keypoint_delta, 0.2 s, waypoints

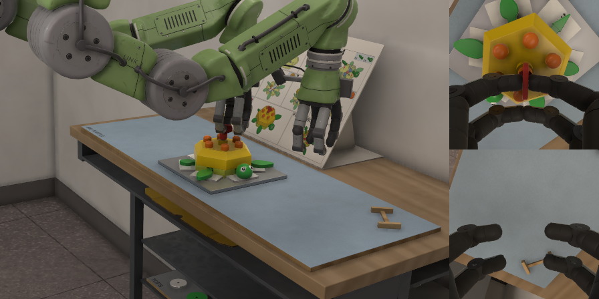R 181 393 1211, 0 100 0, 38 0 92, 40, tips 19 -28 131, 18 28 131, -18 28 131, -18 -28 131. L 37 429 1403, 0 100 0, 24 0 97, 0, tips 18 8 130, 18 -7 130, -18 -6 129, -18 6 129. Base. Camera 522, 2 31 95, 100 -5 0

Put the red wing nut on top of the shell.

R500500500501500505498500496t500500500i500500500m500500500r500500500 L494503492509499496491499505t500492495i500514491m500512493r500488493 B500500500
